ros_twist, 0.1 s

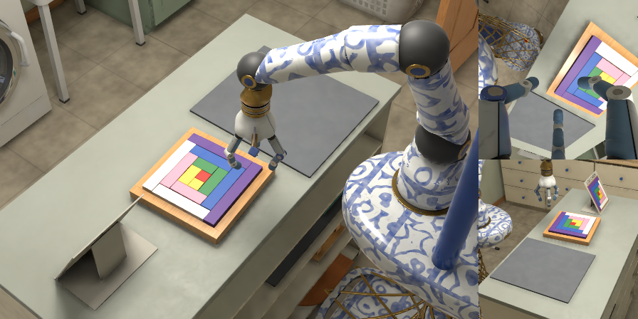R 381 226 169, -1 0 -100, 100 9 -1, 70, tips 0 -43 145, 37 21 145, -37 22 146. Base. Camera -225 1037 1315, 41 -51 -75, -79 -62 -1

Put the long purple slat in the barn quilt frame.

finished: true
